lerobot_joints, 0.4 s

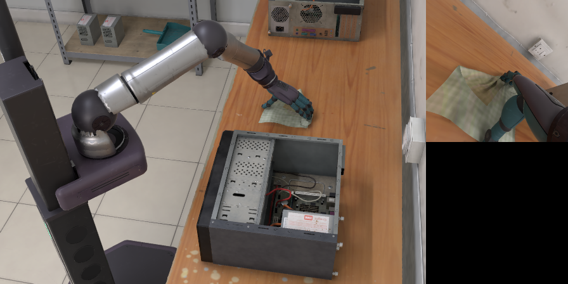R joints 5 74 27 67 93 -53 -67, 708 20 2, 1 -2 -100, 64 -77 2, 96, tips 15 -35 110, 21 124 111, 4 125 112, -13 124 111, -28 116 94. Torso joints 692. Camera -205 -1105 1252, 35 63 -69, 84 -53 -7
{"j1.pos": 4.6, "j2.pos": 73.9, "j3.pos": 27.0, "j4.pos": 66.6, "j5.pos": 93.4, "j6.pos": -52.5, "j7.pos": -66.7, "grip.pos": 100, "thumb_x.pos": 14.6, "thumb_y.pos": -34.7, "thumb_z.pos": 109.5, "index_x.pos": 21.1, "index_y.pos": 124.4, "index_z.pos": 111.3, "middle_x.pos": 4.2, "middle_y.pos": 125.1, "middle_z.pos": 112.0, "ring_x.pos": -12.9, "ring_y.pos": 124.0, "ring_z.pos": 110.5, "little_x.pos": -28.3, "little_y.pos": 115.7, "little_z.pos": 93.6, "t1.pos": 691.8}

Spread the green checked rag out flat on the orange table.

{"j1.pos": 5.2, "j2.pos": 75.1, "j3.pos": 26.9, "j4.pos": 64.8, "j5.pos": 93.4, "j6.pos": -51.6, "j7.pos": -67.7, "grip.pos": 100, "thumb_x.pos": 15.4, "thumb_y.pos": -36.5, "thumb_z.pos": 105.2, "index_x.pos": 21.1, "index_y.pos": 129.4, "index_z.pos": 107.3, "middle_x.pos": 4.2, "middle_y.pos": 131.1, "middle_z.pos": 108.0, "ring_x.pos": -12.9, "ring_y.pos": 131.0, "ring_z.pos": 104.5, "little_x.pos": -30.3, "little_y.pos": 124.7, "little_z.pos": 83.6, "t1.pos": 691.8}
